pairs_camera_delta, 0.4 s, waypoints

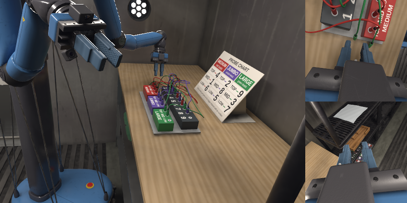R -83 -77 423, 67 66 -35, -65 28 -71, 27. L 36 -164 1387, -5 100 -1, -95 -5 -29, 24. Base. Camera 581, 10 -89 -44

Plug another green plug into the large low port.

R: position x=+0 y=+0 z=+0 | L: position x=-1 y=+10 z=+1 rotation rx=-0.3 ry=+0.6 rz=-0.2 | base forward=+0 left=+0 turn_left=+0.0
